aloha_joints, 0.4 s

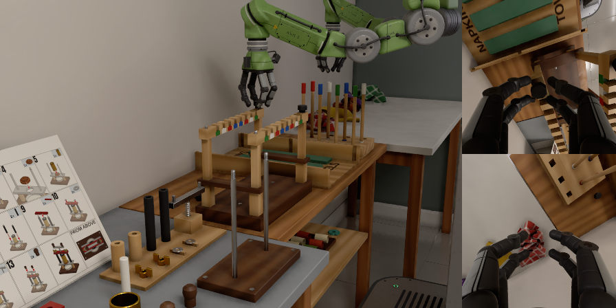R joints 21 -5 73 47 120 151 42, 504 -347 1037, 1 3 -100, 56 83 3, 33, tips 18 -25 147, 18 25 147, -18 24 146, -18 -25 147. L joints 25 -9 71 52 116 151 72, 471 384 1020, -2 2 -100, -94 34 2, 25, tips 18 20 146, 18 -21 147, -18 -20 146, -18 21 147. Torso joints 810. Base. Camera -247 1824 1301, 47 -84 -26, -87 -49 -2
[0.430, -0.160, 1.233, 0.914, 2.017, 2.637, 1.258, 0.20, 0.018, 0.020, 0.146, 0.018, -0.021, 0.147, -0.018, -0.020, 0.146, -0.018, 0.021, 0.147, 0.362, -0.092, 1.270, 0.815, 2.087, 2.636, 0.727, 0.26, 0.018, -0.025, 0.147, 0.018, 0.025, 0.147, -0.018, 0.024, 0.146, -0.018, -0.025, 0.147, 0.810, 0.000, 0.000, 0.000]

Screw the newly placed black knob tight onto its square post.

[0.432, -0.163, 1.230, 0.925, 2.015, 2.644, 2.164, 0.12, 0.018, 0.015, 0.145, 0.018, -0.011, 0.144, -0.018, -0.012, 0.144, -0.018, 0.011, 0.144, 0.362, -0.093, 1.272, 0.814, 2.086, 2.638, 0.726, 0.26, 0.018, -0.025, 0.146, 0.018, 0.025, 0.147, -0.018, 0.023, 0.147, -0.018, -0.024, 0.147, 0.810, 0.000, 0.000, 0.000]
